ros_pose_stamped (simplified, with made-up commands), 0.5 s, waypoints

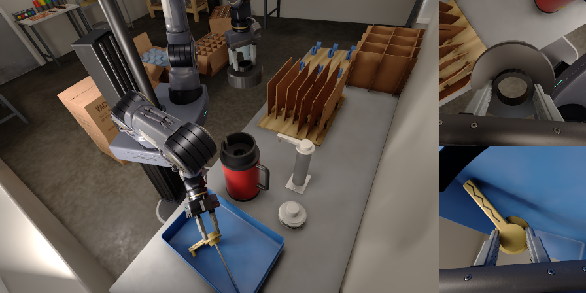R 339 -413 805, 48 -71 -52, 59 70 -40, 37. L 364 93 1138, 0 0 -100, -81 -58 0, 58. Base. Camera 548 -658 1536, -29 62 -72, 95 28 -14
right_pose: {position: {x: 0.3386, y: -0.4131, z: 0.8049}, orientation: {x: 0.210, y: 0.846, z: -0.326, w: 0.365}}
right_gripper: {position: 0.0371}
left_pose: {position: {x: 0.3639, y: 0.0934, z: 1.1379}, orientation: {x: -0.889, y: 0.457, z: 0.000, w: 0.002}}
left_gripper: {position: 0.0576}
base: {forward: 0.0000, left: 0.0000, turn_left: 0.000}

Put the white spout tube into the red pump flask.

right_pose: {position: {x: 0.3389, y: -0.4122, z: 0.7985}, orientation: {x: 0.211, y: 0.848, z: -0.323, w: 0.363}}
right_gripper: {position: 0.0564}
left_pose: {position: {x: 0.3640, y: 0.0936, z: 1.1380}, orientation: {x: -0.889, y: 0.457, z: 0.000, w: 0.002}}
left_gripper: {position: 0.0477}
